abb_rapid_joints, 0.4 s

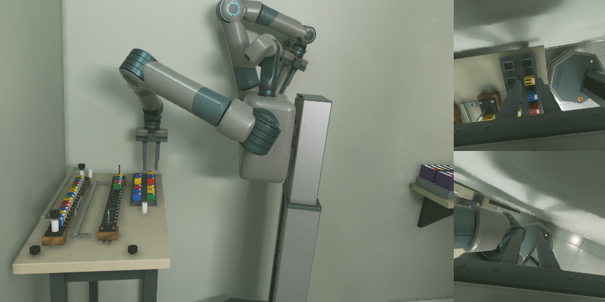R joints 155 -8 16 132 9 92 77, -7 -306 416, 33 -6 -94, -83 -49 -26, 30. L joints 114 -4 -119 98 -68 57 16, 504 -125 61, 1 -4 -100, -96 -28 0, 37. Torso joints 687. Base. Camera 106 1353 545, 5 -97 -25, -99 -8 9
T_ROB_R: MoveAbsJ [155.1,-7.9,15.7,132.1,8.5,91.6,77.3], vmax, fine, tool0;
T_ROB_R: g_MoveTo 30.5;
T_ROB_L: MoveAbsJ [114.3,-3.9,-118.5,98.4,-67.9,56.6,16.2], vmax, fine, tool0;
T_ROB_L: g_MoveTo 36.7;
Set_torso [686.7];
Set_base [0.0,0.0,0.0];

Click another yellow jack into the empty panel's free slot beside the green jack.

T_ROB_R: MoveAbsJ [155.0,-7.9,15.7,132.0,8.5,91.7,77.3], vmax, fine, tool0;
T_ROB_L: MoveAbsJ [113.0,-4.9,-120.5,98.3,-69.2,54.5,16.9], vmax, fine, tool0;
Set_base [0.0,0.1,0.0];
